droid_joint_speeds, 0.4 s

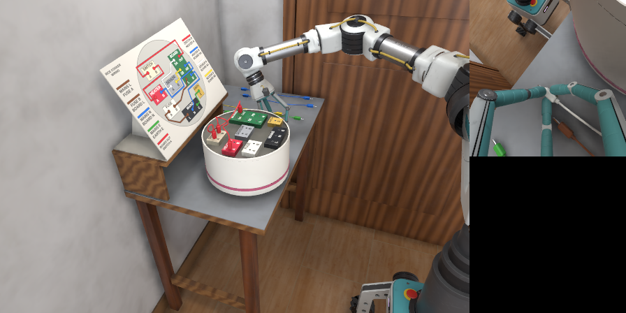R joints 110 42 -111 68 122 -103 21, 599 -347 779, -50 15 -85, 87 9 -49, 8, tips 0 -9 198, 10 4 199, -10 4 198. Torso joints 197. Base. Camera 351 764 1553, 29 -73 -61, -94 -32 -7

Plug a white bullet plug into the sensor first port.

[0.03, -0.01, 0.04, -0.03, 0.00, -0.07, 0.01, 1.00, 0.000, 0.000, 0.000, -0.003, 0.000, 0.000, 0.003, 0.002, 0.000, 0.000, 0.000, 0.000, 0.000]
